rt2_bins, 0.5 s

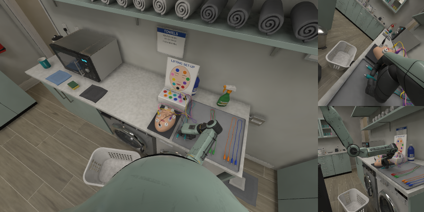R 519 -135 24, 4 3 -100, 32 95 4, 0, tips 22 43 128, 24 68 130, 8 53 79, -13 49 71. Base. Camera 104 8 911, 60 7 -80, 11 -99 0

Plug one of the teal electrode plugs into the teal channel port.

0 129 128 135 126 126 125 255 128 130 127 128 127 127 128 128 127 128 129 126 128 128 128
